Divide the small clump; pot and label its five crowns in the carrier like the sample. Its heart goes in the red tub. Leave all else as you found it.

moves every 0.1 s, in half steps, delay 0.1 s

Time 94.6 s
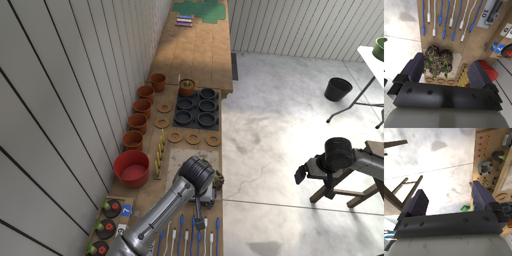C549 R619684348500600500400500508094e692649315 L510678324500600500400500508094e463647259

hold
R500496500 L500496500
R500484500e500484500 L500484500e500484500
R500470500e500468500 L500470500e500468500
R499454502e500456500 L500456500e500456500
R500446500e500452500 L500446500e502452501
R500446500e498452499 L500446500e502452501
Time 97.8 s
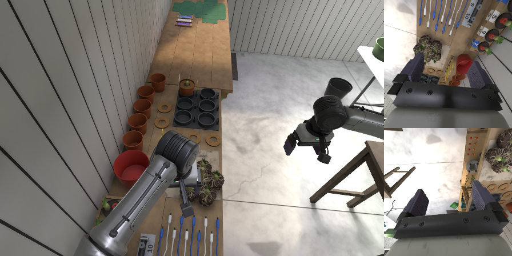C549 R599655363500600500400500492094e679620339 L496649321500600500400500491094e460618251

B545491562
B549489567
B553486572
B556481575
B559476578
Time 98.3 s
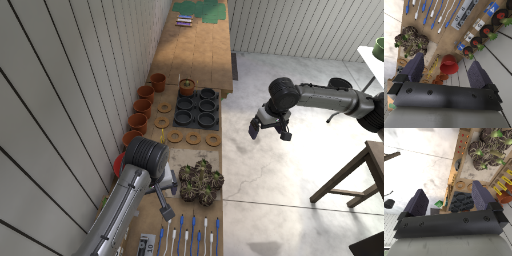C549 R571655382500600500405500468094e655620375 L480649317500600500405500468094e461618240

B562472582
B564467584
B564462586
B562457587
B561452589
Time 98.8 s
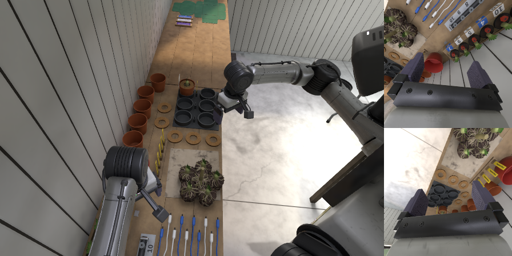C549 R540655400500600500419500442094e621620418 L472649312500600500419500442094e475618232

B558448589
B555444589
B550442588
B546440588
B540439586
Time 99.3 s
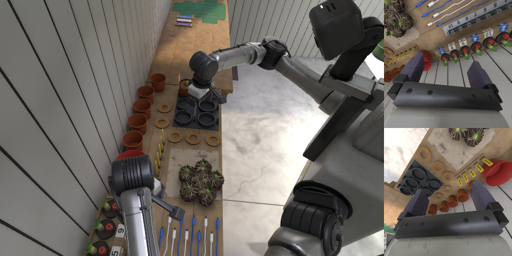C549 R514655411500600500441500419094e584620453 L478649306500600500441500419094e504618231

B535439584
B530440580
B524442577
B519445574
B515449571
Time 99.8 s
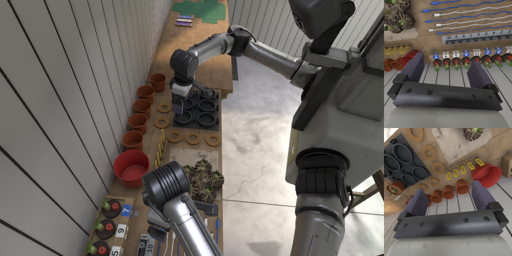C549 R499655412500600500467500406094e553620474 L495649301500600500467500406094e541618238

B512453566
B508457561
B505461555
B503466550
B502471544
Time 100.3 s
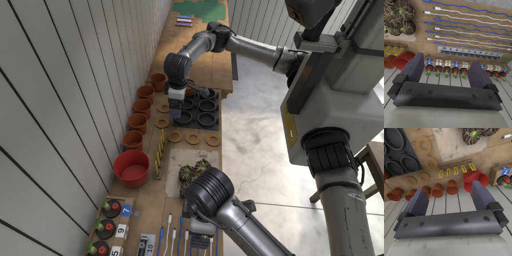C549 R495655407500600500489500401094e532620480 L515649298500600500489500401094e575618247

B500476538
B500480532
B500484526
B499488519
B499493512
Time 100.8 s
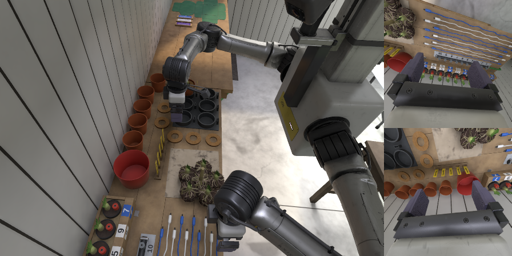C549 R494655403500600500501500400094e522620479 L528649297500600500501500400094e595618254

hold
hold
hold
hold
hold
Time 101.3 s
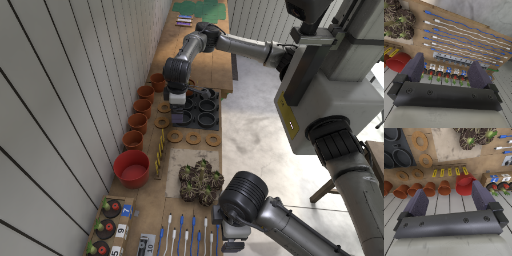C549 R495655402500600500502500400094e521620479 L530649297500600500502500400094e599618256

R493510514500492500460
R485522531502482501460
R475534553503472502460
R468542563503466502460
R465548571503462502460
